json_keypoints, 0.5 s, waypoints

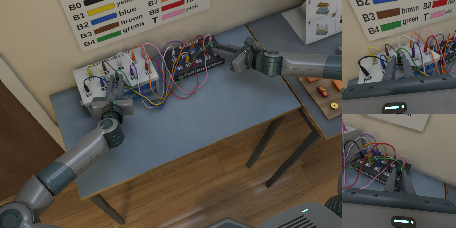R 784 -244 76, 81 30 -50, 35 -94 0, 19. L 776 165 135, 88 -32 -34, -34 -94 0, 19. Base. Camera 120 213 1101, 42 -16 -89, -40 -92 -3
{"right": {"points": [686.2, -279.3, 135.4, 777.2, -225.2, 75.6, 790.8, -261.9, 75.8]}, "left": {"points": [670.2, 203.3, 175.1, 769.7, 146.5, 134.6, 783.0, 183.3, 134.5]}, "base": [0.0, 0.0, 0.000]}

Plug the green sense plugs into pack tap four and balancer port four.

{"right": {"points": [637.9, -294.6, 175.6, 728.4, -240.3, 115.1, 741.9, -277.0, 115.1]}, "left": {"points": [617.9, 220.0, 207.2, 717.3, 163.5, 166.0, 730.6, 200.3, 166.1]}, "base": [0.4, 0.6, 0.000]}
